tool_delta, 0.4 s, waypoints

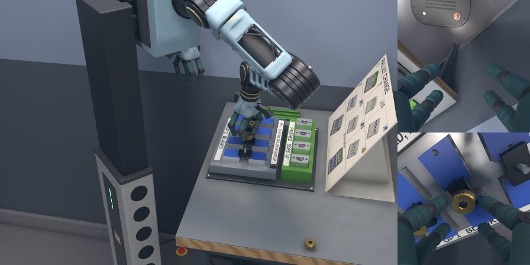R 119 873 1333, -10 99 10, -70 0 -72, 35, tips 19 -26 131, 19 26 131, -19 25 131, -19 -25 131. L -59 818 1607, 0 100 0, -59 0 81, 52, tips 19 34 131, 19 -34 131, -19 -34 131, -19 34 131. Base. Camera 922, -2 55 84, 100 3 0

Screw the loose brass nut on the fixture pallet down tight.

R499499501500500503487t500506500i500493500m500495500r500504500 L500500500500500500499i500500500m500500500r500500500 B500500500
